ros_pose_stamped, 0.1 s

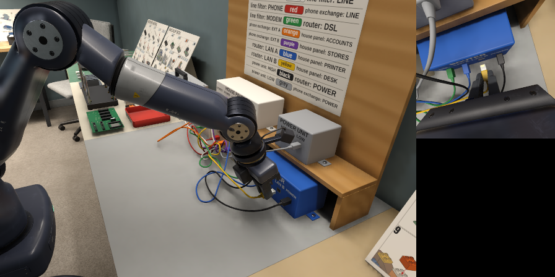R 655 -220 55, 40 1 -92, 1 -100 -1, 13. Base. Camera 299 -643 486, 39 79 -48, 90 -44 1
pose: {position: {x: 0.6554, y: -0.2203, z: 0.0548}, orientation: {x: -0.979, y: -0.006, z: -0.205, w: 0.005}}
gripper: {position: 0.0127}
base: {forward: 0.0000, left: 0.0000, turn_left: 0.000}

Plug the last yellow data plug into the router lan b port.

pose: {position: {x: 0.6611, y: -0.2211, z: 0.0550}, orientation: {x: -0.979, y: -0.007, z: -0.205, w: 0.004}}
gripper: {position: 0.0000}
base: {forward: -0.0001, left: 0.0000, turn_left: 0.000}
